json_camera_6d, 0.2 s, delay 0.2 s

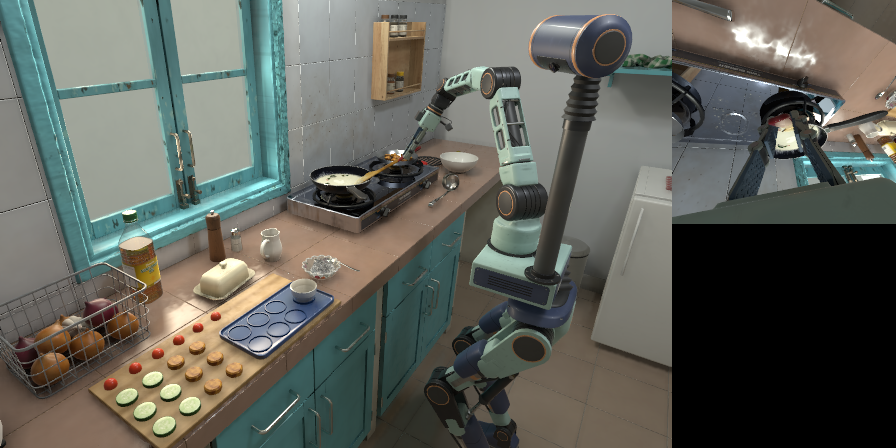R 288 -283 1756, -47 79 39, -4 42 -91, 25. Base. Camera 750, 0 -91 -42
{"arm": {"position": [0.288, -0.283, 1.756], "rotation": [0.881, 0.443, 0.165, -0.041, 0.419, -0.907], "gripper": 0.025}, "base": [0.000, 0.000, 0.000]}

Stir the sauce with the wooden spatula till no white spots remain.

{"arm": {"position": [0.270, -0.305, 1.804], "rotation": [0.882, 0.442, 0.164, -0.041, 0.419, -0.907], "gripper": 0.000}, "base": [0.000, 0.000, 0.000]}
